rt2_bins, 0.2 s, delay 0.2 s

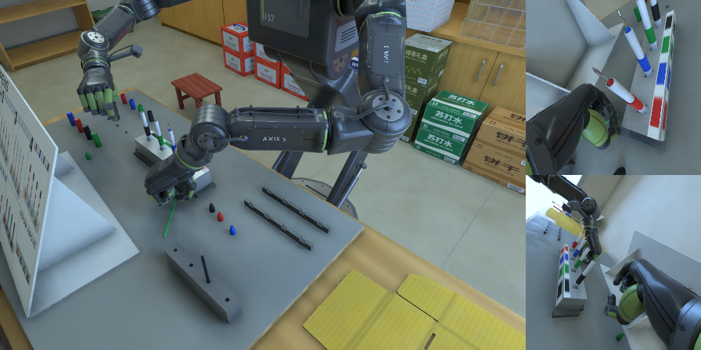R 544 -130 925, 23 47 -85, 39 76 52, 9, tips 18 30 106, 18 65 107, 6 43 74, -10 40 66, -22 39 60. L 561 105 837, 0 0 -100, -67 75 0, 0, tips 17 -37 106, 19 -52 107, 7 -44 65, -10 -42 58, -21 -41 52. Base. Camera 790 610 1361, -52 -54 -66, -70 72 -3

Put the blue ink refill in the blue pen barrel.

0 128 128 128 128 128 128 230 128 128 128 128 128 128 128 128 128 128 128 128 128 128 128 128 128 132 128 128 128 255 128 128 128 128 128 128 128 128 128 128 128 128 128 128 128 128 128 128
